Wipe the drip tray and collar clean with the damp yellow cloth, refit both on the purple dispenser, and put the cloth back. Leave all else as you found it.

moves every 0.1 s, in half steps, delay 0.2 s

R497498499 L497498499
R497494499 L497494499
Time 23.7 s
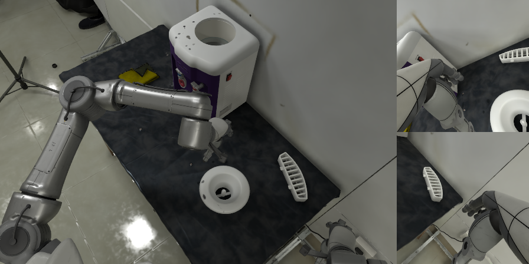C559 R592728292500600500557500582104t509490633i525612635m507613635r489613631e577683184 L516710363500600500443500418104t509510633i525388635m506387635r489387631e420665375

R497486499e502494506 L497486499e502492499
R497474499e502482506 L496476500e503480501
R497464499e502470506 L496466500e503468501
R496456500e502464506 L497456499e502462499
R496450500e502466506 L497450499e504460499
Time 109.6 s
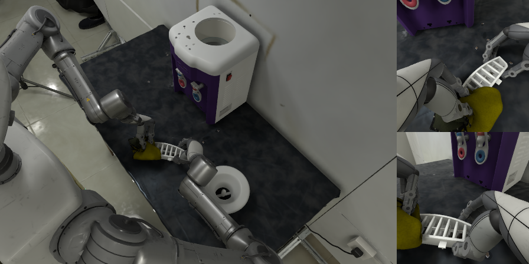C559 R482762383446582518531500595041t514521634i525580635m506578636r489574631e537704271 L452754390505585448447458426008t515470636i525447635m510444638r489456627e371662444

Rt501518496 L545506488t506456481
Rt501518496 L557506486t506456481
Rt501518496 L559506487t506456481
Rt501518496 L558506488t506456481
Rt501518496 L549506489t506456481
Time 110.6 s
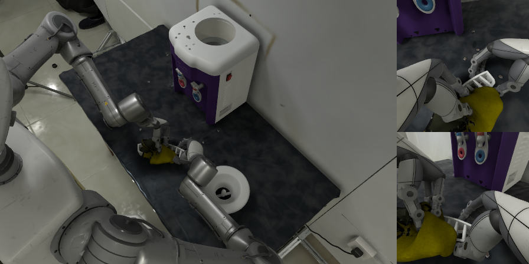C559 R482762383446582518531500595041t514521634i525580635m506577635r489574631e537704271 L464756388505585448447458426008t515470636i525447635m510444638r489456628e381666442

Rt501519496 L438512506t506456481
Rt501519496r500498499 L439512505t506456481
Rt501519496 L437512504t506456481
Rt501519496 L436512506t506456481
Rt501519496 L444514505t506456481
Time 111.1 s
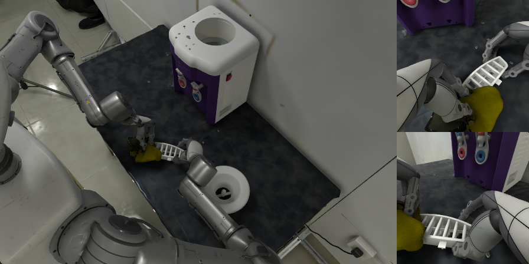C559 R482762383445582518531500595041t514521634i525580635m506577635r489574631e537704271 L449756390506585448447459426008t515470636i525447635m510445637r489456627e366666443

Rt501519496r500499500 L485514500t506456481
Rt501519496 L525514492t506456481
Rt501519496 L546512490t506455481
Rt501519496r500498500 L556510488t506455481
Rt501519496 L558510488t506455481
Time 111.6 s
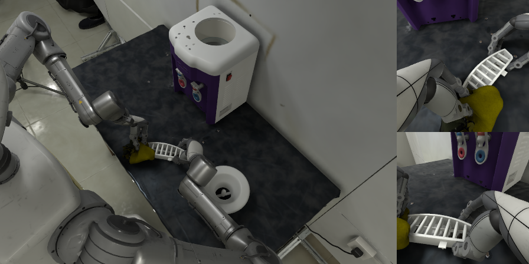C559 R482762383446582518531500595041t514521634i525580635m506577635r489574631e538703271 L450756389505585448447458426008t515471636i525448635m509446637r489456628e365667443

Rt501519496 L556508488t506454481
Rt501519496 L553508487t506455481
Rt501519496 L555510487t506454481
Rt501519496 L554508485t506454481
Rt501519496 L546510486t506454481
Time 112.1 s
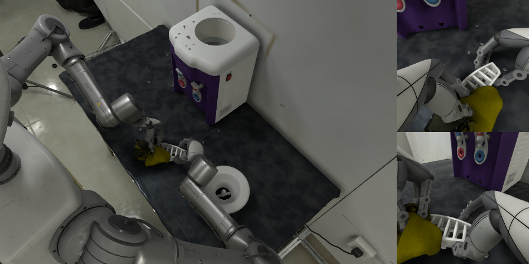C559 R483762383446582518531500595041t514521634i525580635m506577635r489574631e538703271 L465756386505585447447457426008t515471636i525448635m509446637r489455628e380669442

Rt501519496 L509510494t506454481
Rt501519496r500497499 L467508503t506454481
Rt501519496 L445510507t506455481
Rt501519496 L436512508t506455481
Rt501519496r500498500 L438512507t506455481
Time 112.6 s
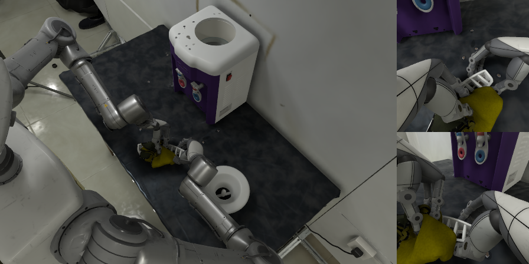C559 R482762383446582518531500595041t514521634i525580635m506577635r489573631e537704271 L464756386505585448447458426008t515471636i525448635m509446637r489454629e379670442

Rt501519496 L436514506t506455481
Rt501519496 L438512506t506455481
Rt501519496r500497499 L436514506t506455481
Rt501519496 L436514506t506455481
Rt501519496 L447514506t506455481
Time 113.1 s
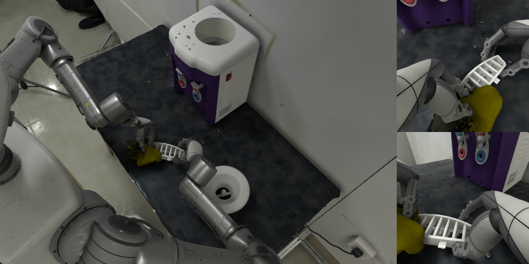C559 R482762383445582518531500595041t514521634i525580635m506577635r489573631e537704271 L447756388506585448447458426008t515471636i525448635m509446637r489455628e364670442

Rt501519496 L484514502t506454481
Rt501519496r500498500 L525514498t506455481
Rt501519496 L546512497t506454481
Rt501519496 L556510495t506454481
Rt501519496r500497499 L559512496t506454481
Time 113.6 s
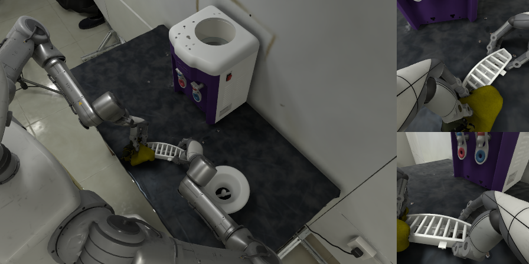C559 R482762383446582518531500595041t514521634i525580635m506577635r489573632e538703271 L450756389505585448447458426008t515471636i525448635m509447637r489455628e363670442

Rt501519496 L557508497t506453481
Rt501519496 L556508495t506454481
Rt501519496 L555510493t506454481
Rt501519496 L555508493t506454481
Rt501519496 L546510492t506454481
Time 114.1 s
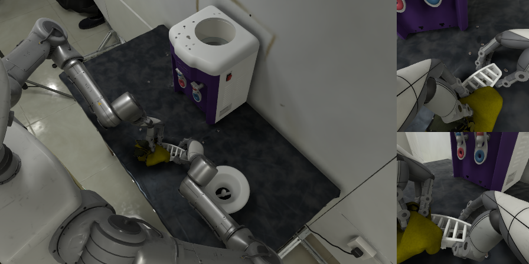C559 R483762383446582518531500595041t514521634i525580635m506577635r488573631e538703271 L465756388505585447447457426008t515472636i525448635m509447637r489454629e378672441

Rt501519496 L508510499t506454481
Rt501519496 L467508504t506454481
Rt501519496 L445510507t506454481
Rt501519496 L436512508t506454481
Rt501519496 L436512508t506454481
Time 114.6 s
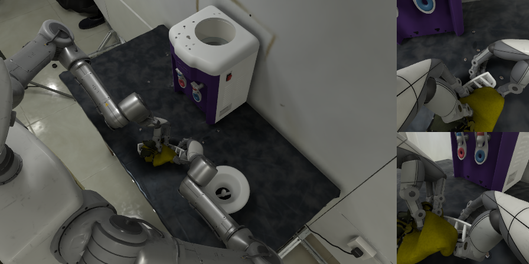C559 R482762383446582518531500595041t514521634i525580635m506577635r488573631e537704271 L464756388505585448447458426008t515471636i525448635m509446637r489454629e377673441

Rt501519496 L436514508t506454481
Rt501519496 L440512507t506454481
Rt501519496 L436514506t506454481
Rt501519496 L436514506t506454481
Rt501519496 L440514507t506454481
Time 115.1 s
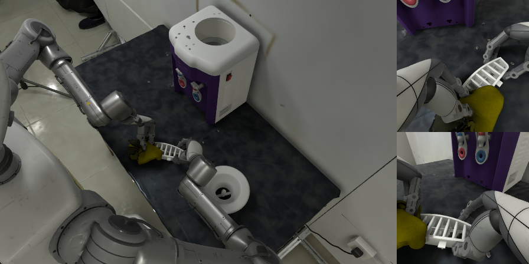C559 R482762383445582518531500595041t514521634i525580635m506577635r488573631e537704271 L449756391506585448447459426008t515471636i525448635m509446637r489454629e361672441

Rt501519496 L459514506t506454481
Rt501519496 Lt506454481
Rt501519496r500498500 L487518501t506454481
Rt501519496 Lt506454481
Rt501519496 Lt506454481
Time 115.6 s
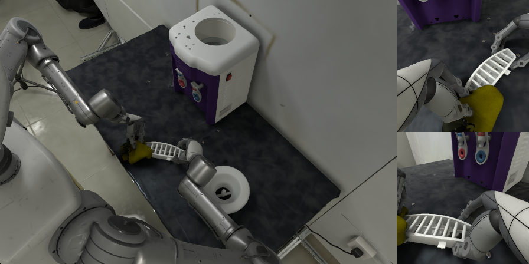C559 R481762383445582518531500595041t514521634i525580635m506577635r488573631e537704271 L443756391506585448446459426008t515471636i525448635m509446637r489453629e354670441

Rt501519496r500497499 Lt506454481
Rt501519496 Lt506454481
Rt502519496 Lt506454481
Rt502519496 Lt506454481
Rt502519496 Lt506454481
Rt502519496 Lt506454481
Rt502519496 Lt506454481
Rt502519496 Lt506454481
Rt502519496 Lt506454481
Rt502519496 Lt506454481
Rt502519496 Lt506454481
Rt502519496 Lt506454481
Rt502519496 Lt506454481
Rt502519496 Lt506454481
Rt502519496 Lt506454481
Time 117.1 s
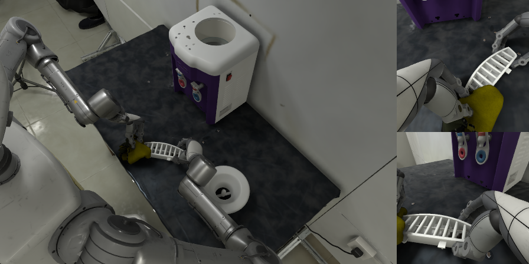C559 R481762383446582518531500595041t514521634i525580635m506577635r488573631e537704271 L442756392506585448447458426008t515471636i525448635m509447636r489453629e354670441

Rt502519496 Lt506454481
Rt502519496 Lt506454481
Rt502519497 L500498500500500500500t506454481
Rt502519497 L496486500t506454481
Rt502519496 L489474500500498500500t506454481
Rt502519496i499489498 L465460494501498502500t505459484i495517491m496512493
Rt502519496 L438454486499500503500t504467490i496513495m497510495r500499501e454454499
Rt502519496 L441466481t503472492i497511495m498509495r500498501e489420511
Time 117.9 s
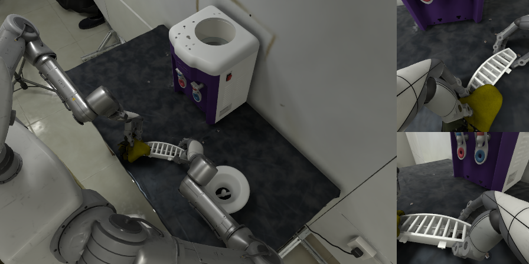C559 R482762383446582518531500595041t514521634i525580635m506577635r488573631e538704271 L438750392505585448448458426008t515471636i525448635m508445637r489453629e350666441

Rt502519496 L455480486t504469490i498514494m500510494r500499500e549384521
Rt502519496 L467488494500500504500t505464488i498517493m498512494e569382522
Rt502519496 L480492497t505461485i494517492m499513493r500501499e549424510
Rt502519496 Lt506458483i493519491m499514493e523470504
Rt502519496 Lt506455481i494521489m498515492
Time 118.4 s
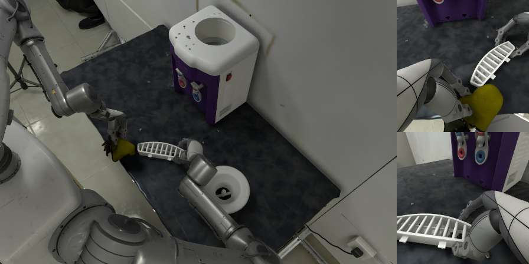C559 R482762383446582518531500595041t514521634i525580635m506577635r488573631e537704271 L427745389505585448448458426009t515470636i525447635m507444637r489452630e355644444

Rt502519496 Lt506458483i494519491m496514493
Rt502519496 L497500499t506457482i494519490
Rt502519496 Lt506455481i493520490m496515492
Rt502519496 Lt506455481
Rt502519496 Lt505459484i494518491m498514493
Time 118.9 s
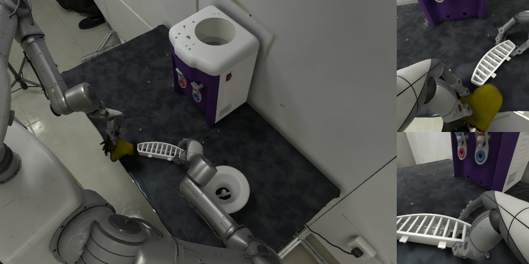C559 R482762383446582518531500595041t514521634i525580635m506577635r488573631e538704271 L427745389504585448449457426008t515470636i526447635m507445637r489452630e356642445

Rt502519496 Lt506457482i493520490m502514492
Rt502519496 Lt506455481i493521490
Rt502519496 Lt506455481
Rt502519496 Lt505459483i494519491m497513493
Rt502519496 Lt506455481i494520490m496514492
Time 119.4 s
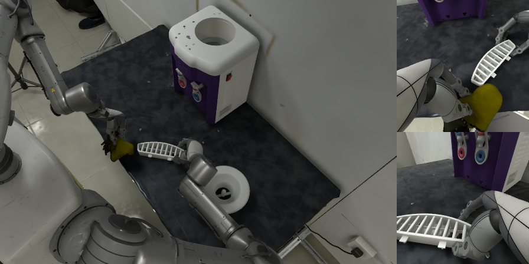C559 R482762383446582518531500595041t514521634i525580635m506577635r488573631e538704271 L427745389504585448449457426007t515470636i525448635m509445637r489452629e356642445

Rt502519496 Lt506455481
Rt502519496 Lt506458483i495518491m498514493
Rt502519496 Lt505461485i495517492m496513494
Rt502519496 Lt504469490i497513494m498511495r500499501
Rt502519496 Lt504468490i496514494
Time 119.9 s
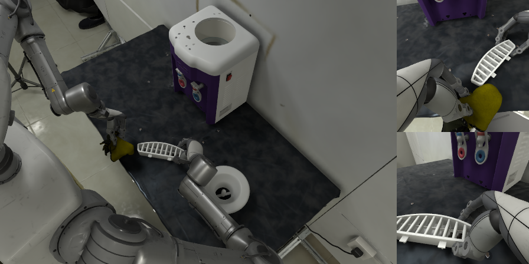C559 R482762383446582518531500595041t514521634i525580635m506577635r488573631e538704271 L427745389504585448448457426008t515470636i526447635m505445637r489452629e356642445

Rt502519496r500498500 Lt504470491i495512495m502510495
Rt502519496 Lt504468490i493512495m499511494r500501500
Rt502519496 Lt505464487i493513494m498512493
Rt502519496r500497499 Lt505461485i493516492m499513492r500502499
Rt502519496 Lt504468490i494512495m499511494r500500499
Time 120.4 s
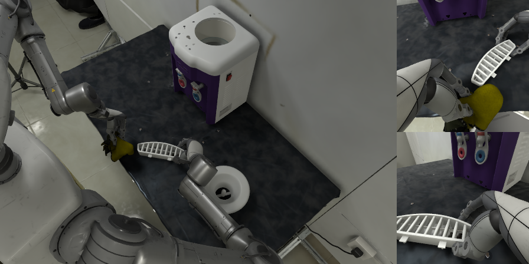C559 R482762383446582518531500595041t514521634i525580635m506577635r488573632e537704271 L427745389504585448449457426008t515470636i528448635m506445638r489451630e356642445

Rt502519496 Lt504468490
Rt502519496 Lt504465488i493515493m497512494r500501500
Rt502519496 Lt504468489i494513494m500512494r500499500
Rt502519496 Lt505464488i493514494m500513494r500501500
Rt502519496 Lt504468489i493513494m499512494
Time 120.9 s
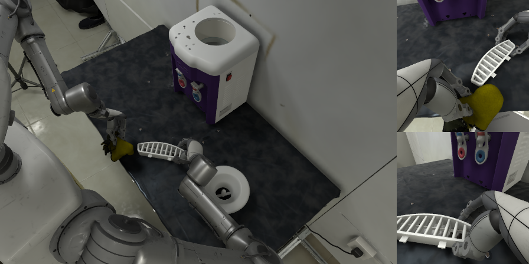C559 R482762383446582518531500595041t514521634i525580635m506577635r488573631e537704271 L427745389504585448449457426008t515470636i528448635m507444638r489451630e356643445

Rt502519496 Lt504472492i499514495m498510495r500499500
Rt502519496 Lt504468489i501516493m498511494r500501500
Rt502519496 Lt505464487i497517492m497512493
Rt502519496 Lt505461485i493516492m498514493
Rt502519496 Lt506458483i491516492m498515492r500502499
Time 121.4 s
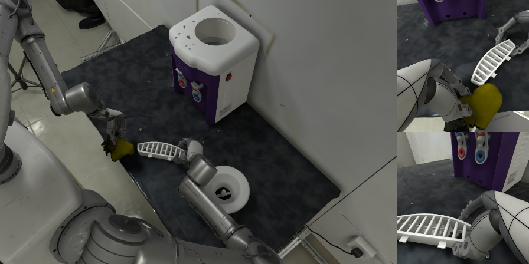C559 R482762383446582518531500595041t514521634i525580635m506577635r488573631e537704271 L427745389504585448449457426008t515470636i529448635m507444638r489451630e356642445

Rt502519496 Lt505460484
Rt502519496 Lt504468489i495514494m496511494r500500499
Rt502519496 Lt503474493i495511496m496510496r500499500
Rt502519496 Lt504471491i494511495m497511495
Rt502519496 Lt504469490i493512495
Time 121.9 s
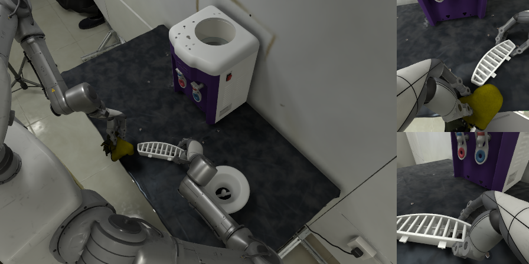C559 R482762383446582518531500595041t514521634i525580635m506577635r488573631e537704271 L427745389504585448449457426009t515470636i529448635m507444638r489451630e356643445

Rt502519496 Lt504471491
Rt502519496 Lt504467489i495515494m499512494
Rt502519496 Lt505464487i495516493m499513493r500501500
Rt502519496 Lt505462486i493516493m499514493
Rt502519496 Lt504465487i492513494m498513493
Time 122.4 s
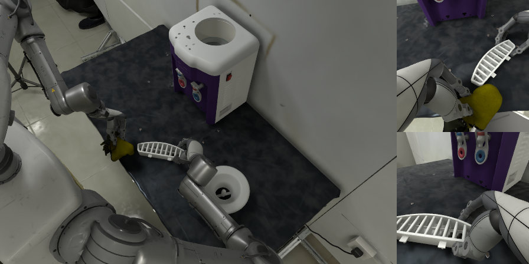C559 R482762383446582518531500595041t514521634i525580635m506577635r488573631e537704271 L427745389504585448449457426008t515470636i529449635m508444638r489451630e356643445

Rt502519496 Lt505462485i492515493m497514493r500501499
Rt502519496 Lt505458483i492517492m496515492r500502499
Rt502519496 Lt506455481i491518491
Rt502519496 Lt506455481
Rt502519496m500495499 Lt505461485i494517492m496513493
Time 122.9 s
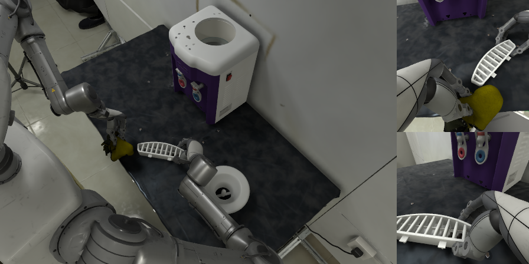C559 R482762383446582518531500595041t514521634i525580635m506577635r488573631e537704271 L427745389504585448449457426008t515470636i526448635m510444638r489452630e356642445

Rt502519496 Lt504469490i496513494m496511494r501500500
Rt502519496 Lt503474492i497511495m496510495r500499500
Rt502519496 Lt503474492
Rt502519496 Lt503472491i495512495
Rt502519496 Lt503474493i494511496
Rt502519496 Lt503474493
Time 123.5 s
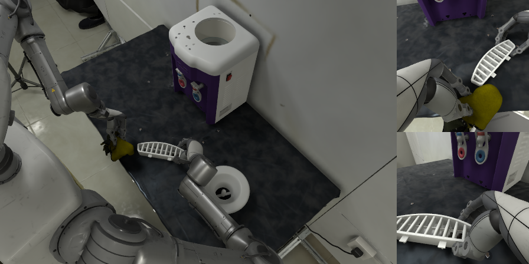C559 R482762383446582518531500595041t514521634i525580635m506577635r488573631e537704271 L427745389504585448448457426009t515470636i528447635m506443638r489451630e356643445

Rt502519496 Lt504470490i495513494m500512494
Rt502519496 Lt504466489i495515494m500513494
Rt502519496 Lt505463486i495516493m499514493r500501500
Rt502519496 Lt505463486
Rt502519496 Lt505463486i492513494
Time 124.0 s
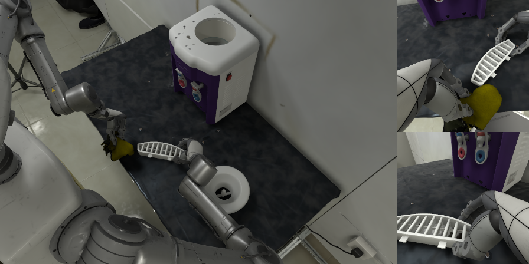C559 R482762383446582518531500595041t514521634i525580635m506577635r488573631e537704271 L427745389504585448448457426008t515471636i528449635m507444638r488451630e356643445

Rt502519496 Lt504469490i494511495m500511494
Rt502519496 Lt503473492i494508497m501510495
Rt502519496 L508498503t503473492
Rt502519496 L527496515t503473492
Rt502519496 L552494529t503474492i496511495e545474506
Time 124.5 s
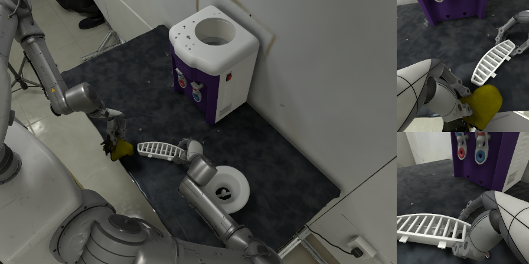C559 R482762383446582518531500595041t514521634i525580635m506577635r488573631e537704271 L427745389504585448449457426009t515470636i527447635m507444638r488451630e357642445

Rt502519496 L574492539499502498500t503474492e562468503
Rt502519496 L582492543t504470490i496513494m498511494e565474500
Rt502519496 L574500535t504467489i495515494m498512494e562488499
Rt502519496 L559510519t505463487i494517493m498513493e548510500
Rt502519496 L540520503501500497500t505460485i492518492m499514493r500501499e527532502
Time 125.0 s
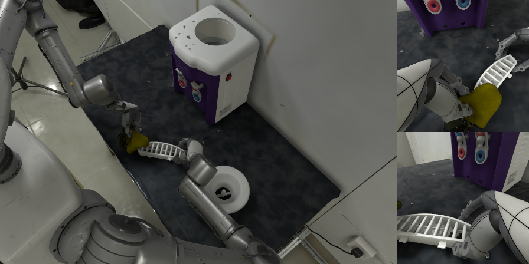C559 R482762383446582518531500595041t514521634i525580635m506577635r488573631e538704271 L444744398503585447448456427009t515470636i528447635m507444638r488451630e371636445

Rt502519496 L522524489t506457482i494520490m499515492r500502499e516540502
Rt502519496 L508522482t506456481i495521490m498516492
Rt502519496 L501520476t505459483i494519491m496514492
Rt502519496 L497518475t506456481i494521490m495515492
Rt502519496 L496518474t506457482i494519491
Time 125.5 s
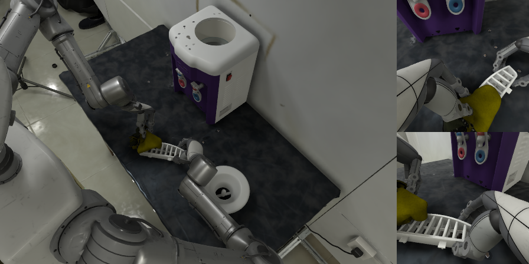C559 R482762383446582518531500595041t514521634i525580635m506577635r488573631e538704271 L452750398504585447447457427007t515469636i525448635m510444638r488452630e377645445

Rt502519496 L497518475t504465487i495515493m500513493r501500500
Rt502519496 L496514480t504467489i496514494m496511494r500499501
Rt502519496 L496508489t505464486i496517492m496513493r500499501
Rt502519496 Lt505460485i496519491m498514493r500499501
Rt502519496 Lt506457482i495521490m499515492
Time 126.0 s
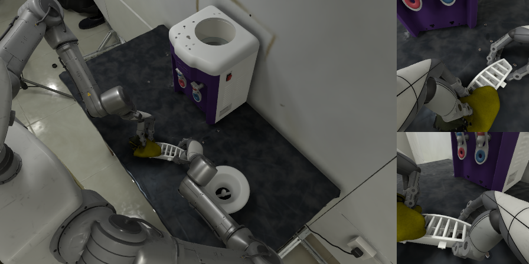C559 R482762383446582518531500595041t514521634i525580635m506577635r488573631e538704271 L452754392504585447447457427008t515470636i524446636m507444638r489454629e378651445

Rt502519496 Lt506456481i494522489m500516492r500499501
Rt502519496 Lt506456481
Rt502519496 Lt506456481
Rt502519496 Lt506456481
Rt502519496 Lt506456481i493520490
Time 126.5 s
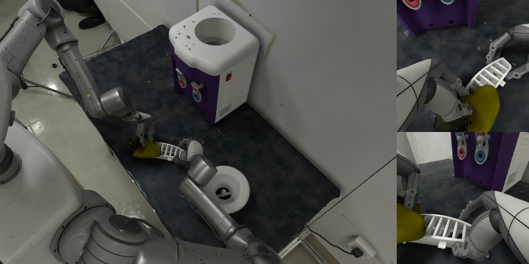C559 R482762383446582518531500595041t514521634i525580635m506577635r488573631e538704271 L452754392504585447448457427007t515469636i526447635m510445637r489455628e378651445

Rt502519496 Lt506456481
Rt502519496 Lt506456481
Rt502519496 L499506498t506456481
Rt502519496 L501508497t506456481
Rt502519496 L521506498501500497500t506456481m496515492
Rt502519496 L543506500t506456481
Rt502519496 L554506500t506456481
Rt502519496 L555506497t506456481
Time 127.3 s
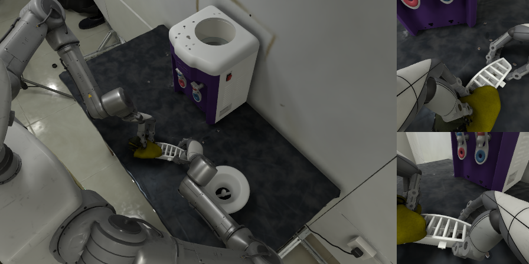C559 R482762383446582518531500595041t514521634i525580635m506577635r488573631e538704271 L455755392504585448447457426007t515469636i526447635m505445637r489456628e382652444

Rt502519496 L553508494t506456481
Rt502519496r501498499 L546506492502498499500t506456481
Rt502519496 L510508498t506456481
Rt502519496 L470508506t506456481
Rt502519496 L447510508t506456481
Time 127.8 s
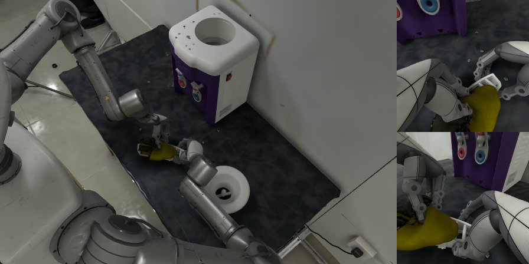C559 R482762383445582518531500595041t514521634i525580635m506577636r489573631e538704271 L468755391504585448447458426006t515470636i526447635m503447637r489455629e392653443

Rt502519496m500494498r500498500 L442510506t506456481
Rt502519496 L441512502t506456481
Rt502519496 L440512500t506456481
Rt502519496r500497499 L439512499t506456481
Rt502519496 L438512497t506456481
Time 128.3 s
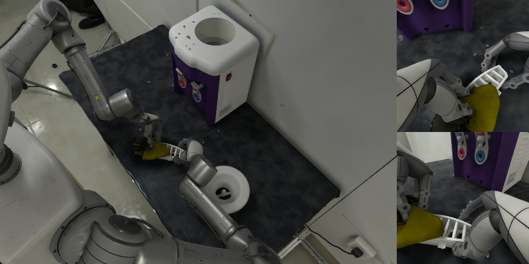C559 R482762383446582518531500595041t514521634i525580635m507577635r489574631e537704271 L456755392505585448447458426006t515470636i526447635m503447636r489455629e379655445

L438512497t506456481
L445512498t506456481
L484514498t506456481
L524514501t506456481r500499500
L548512502t506455481
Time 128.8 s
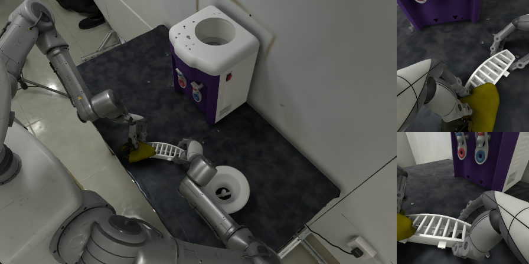C559 R482762383446582518531500595041t514521634i525580635m507577635r489573631e538704271 L443755391505585448447458426006t515470636i526447635m503447636r489454629e368656445

L556510506t506455481
L553508504t506455481
L551508503t506455481
L552510501t506455481
L553508498t506455481
